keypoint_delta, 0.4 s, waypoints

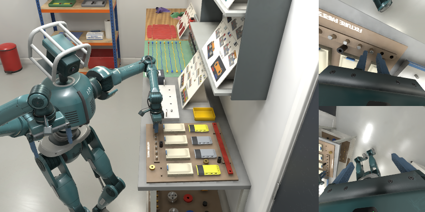R -366 692 759, 1 100 0, -80 1 -60, 110. L -12 1028 1286, 0 100 1, -20 -1 98, 27. Base. Camera 1094, 1 56 83, 100 -1 0

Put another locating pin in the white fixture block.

R500500500 L499506499502500494500499503 B500500500
